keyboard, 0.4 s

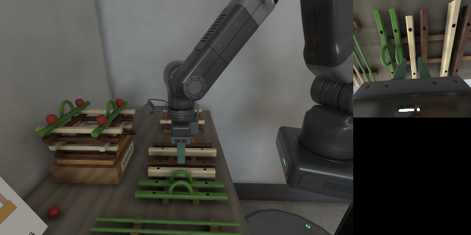R 10 307 427, 0 100 0, 5 0 100, 27. Base. Camera 397, -1 40 92, 100 1 0

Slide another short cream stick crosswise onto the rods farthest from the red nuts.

> f33 w1
